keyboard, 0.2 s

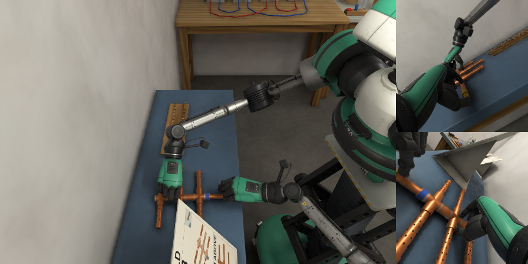R -108 816 538, -15 97 -18, 3 -17 -98, 12, tips 15 26 124, 16 61 126, 6 44 74, -10 40 66, -22 39 59. L 71 804 546, -51 83 24, 83 55 -12, 24, tips 15 -20 124, 15 -73 125, 6 -44 75, -10 -40 66, -21 -39 59. Base. Camera 837, -2 69 72, 100 3 0

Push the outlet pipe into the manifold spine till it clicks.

R> d3 x12 thumb 1 13 -3 index 1 -9 -4 middle 0 0 -2 ring 0 0 -1 L> a8 r2 x1
